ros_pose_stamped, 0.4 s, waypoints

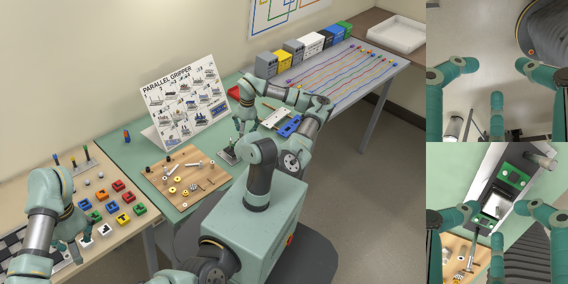R 328 -520 102, -1 1 -100, -97 24 1, 47, tips 0 -31 147, 27 16 147, -27 16 147. L 353 320 299, 0 0 -100, 0 -100 0, 50, tips 0 33 147, 29 -16 147, -29 -17 146. Base. Camera -193 565 1130, 39 -63 -67, -84 -55 3
right_pose: {position: {x: 0.3275, y: -0.5197, z: 0.1018}, orientation: {x: 0.615, y: -0.788, z: -0.004, w: 0.001}}
right_gripper: {position: 0.0467}
right_thumb: {thumb_x: 0.0000, thumb_y: -0.0309, thumb_z: 0.1466}
right_index: {index_x: 0.0271, index_y: 0.0158, index_z: 0.1467}
right_middle: {middle_x: -0.0274, middle_y: 0.0162, middle_z: 0.1471}
left_pose: {position: {x: 0.3533, y: 0.3202, z: 0.2986}, orientation: {x: -1.000, y: 0.000, z: 0.001, w: 0.001}}
left_gripper: {position: 0.0501}
left_thumb: {thumb_x: 0.0000, thumb_y: 0.0332, thumb_z: 0.1468}
left_index: {index_x: 0.0286, index_y: -0.0163, index_z: 0.1466}
left_middle: {middle_x: -0.0287, middle_y: -0.0165, middle_z: 0.1461}
base: {forward: 0.0000, left: 0.0000, turn_left: 0.000}

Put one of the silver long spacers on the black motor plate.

right_pose: {position: {x: 0.3276, y: -0.5190, z: 0.1605}, orientation: {x: 0.615, y: -0.788, z: -0.006, w: 0.002}}
right_thumb: {thumb_x: 0.0000, thumb_y: -0.0307, thumb_z: 0.1468}
right_index: {index_x: 0.0275, index_y: 0.0161, index_z: 0.1467}
right_middle: {middle_x: -0.0271, middle_y: 0.0158, middle_z: 0.1471}
left_pose: {position: {x: 0.3534, y: 0.3204, z: 0.2985}, orientation: {x: -1.000, y: 0.000, z: 0.001, w: 0.001}}
left_gripper: {position: 0.0505}
left_thumb: {thumb_x: 0.0000, thumb_y: 0.0334, thumb_z: 0.1469}
left_index: {index_x: 0.0289, index_y: -0.0164, index_z: 0.1467}
left_middle: {middle_x: -0.0287, middle_y: -0.0166, middle_z: 0.1460}
base: {forward: 0.0000, left: -0.0001, turn_left: 0.000}
